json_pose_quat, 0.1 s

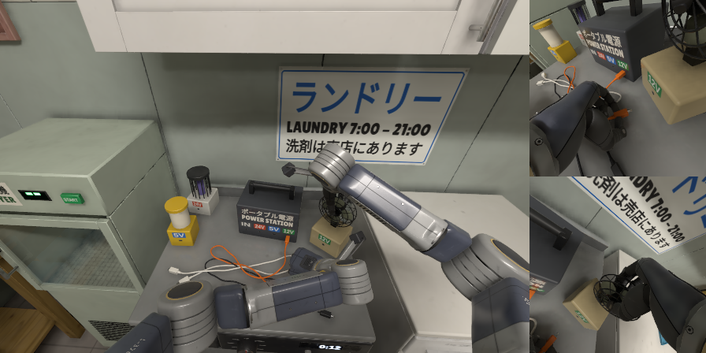R 588 -240 1026, -3 -16 -99, 88 -48 5, 30, tips 16 24 124, 20 64 125, 4 73 125, -13 69 122, -27 66 109. L 503 -165 869, 30 -23 -93, -68 -73 -4, 2, tips 18 -34 106, 18 -57 108, 7 -45 62, -10 -43 55, -22 -42 50. Base. Camera 123 -9 1462, 82 -6 -57, -8 -100 0
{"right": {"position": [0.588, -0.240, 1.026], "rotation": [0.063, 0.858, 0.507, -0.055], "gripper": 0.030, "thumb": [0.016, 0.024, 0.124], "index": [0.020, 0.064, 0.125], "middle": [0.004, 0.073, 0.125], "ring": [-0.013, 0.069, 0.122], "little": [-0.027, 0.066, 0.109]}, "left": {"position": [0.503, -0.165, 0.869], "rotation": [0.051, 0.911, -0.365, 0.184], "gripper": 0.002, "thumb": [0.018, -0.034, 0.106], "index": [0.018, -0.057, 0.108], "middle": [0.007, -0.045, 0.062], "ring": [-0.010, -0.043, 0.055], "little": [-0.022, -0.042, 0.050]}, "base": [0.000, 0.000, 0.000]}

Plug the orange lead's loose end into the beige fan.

{"right": {"position": [0.583, -0.238, 1.011], "rotation": [0.060, 0.864, 0.497, -0.056], "gripper": 0.015, "thumb": [0.016, 0.056, 0.112], "index": [0.020, 0.046, 0.119], "middle": [0.004, 0.065, 0.123], "ring": [-0.012, 0.063, 0.120]}, "left": {"gripper": 0.000, "thumb": [0.019, -0.043, 0.102], "index": [0.020, -0.048, 0.103], "middle": [0.007, -0.045, 0.063], "ring": [-0.010, -0.044, 0.055]}}
